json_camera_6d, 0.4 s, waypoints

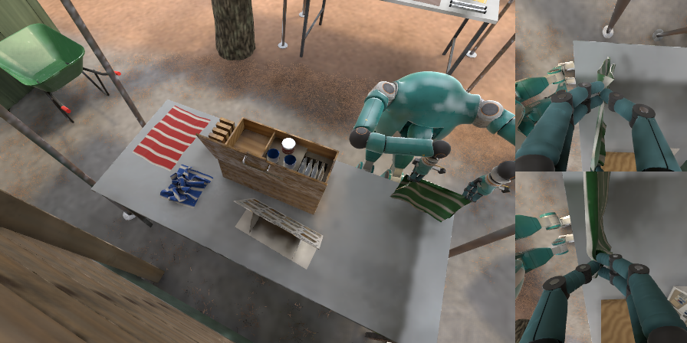R 729 27 1266, 3 49 87, -43 79 -43, 0, tips 0 -10 144, 12 1 146, -12 2 146. L 948 109 1209, 2 49 87, -43 79 -43, 0, tips 0 7 145, 12 -4 146, -12 -4 146. Base. Camera 1382, -3 -49 -87
{"right": {"position": [0.729, 0.027, 1.266], "rotation": [0.903, 0.358, -0.238, -0.428, 0.794, -0.432], "gripper": 0.000, "thumb": [0.000, -0.010, 0.144], "index": [0.012, 0.001, 0.146], "middle": [-0.012, 0.002, 0.146]}, "left": {"position": [0.948, 0.109, 1.209], "rotation": [0.904, 0.364, -0.225, -0.427, 0.793, -0.433], "gripper": 0.000, "thumb": [0.000, 0.007, 0.145], "index": [0.012, -0.004, 0.146], "middle": [-0.012, -0.004, 0.146]}, "base": [0.000, 0.000, 0.000]}

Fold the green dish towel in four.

{"right": {"position": [0.731, 0.022, 1.266], "rotation": [0.903, 0.357, -0.237, -0.427, 0.792, -0.437], "gripper": 0.000, "thumb": [0.000, 0.002, 0.138], "index": [0.012, -0.008, 0.140], "middle": [-0.012, -0.009, 0.141]}, "left": {"position": [0.950, 0.105, 1.209], "rotation": [0.904, 0.361, -0.230, -0.427, 0.787, -0.445], "gripper": 0.000, "thumb": [0.000, -0.009, 0.138], "index": [0.012, 0.008, 0.141], "middle": [-0.012, 0.006, 0.141]}, "base": [-0.002, 0.000, 0.000]}
